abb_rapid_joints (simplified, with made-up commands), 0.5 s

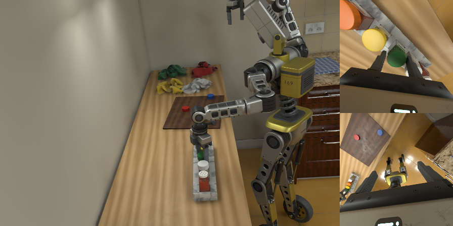R joints 155 10 -124 55 151 -115 39, 391 -104 519, 0 0 -100, 0 -100 0, 110. L joints 87 137 -91 90 -88 88 -156, 23 665 117, 0 0 -100, -95 31 0, 54. Torso joints 474. Base. Camera -858 1551 974, 69 -57 -45, -68 -72 -13
T_ROB_R: MoveAbsJ [154.8,9.6,-124.4,54.6,151.3,-114.8,38.9], v10, fine, tool0;
T_ROB_R: g_MoveTo 110.0;
T_ROB_L: MoveAbsJ [86.9,137.4,-90.6,89.5,-87.6,87.5,-155.8], v10, fine, tool0;
T_ROB_L: g_MoveTo 54.4;
Set_torso [473.6];
Set_base [0.0,0.0,0.0];

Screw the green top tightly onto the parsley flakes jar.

T_ROB_R: MoveAbsJ [154.7,9.5,-124.4,54.6,151.2,-114.8,38.9], v10, fine, tool0;
T_ROB_L: MoveAbsJ [85.4,137.5,-90.7,89.7,-86.5,86.3,-94.8], v20, fine, tool0;
T_ROB_L: g_MoveTo 53.9;
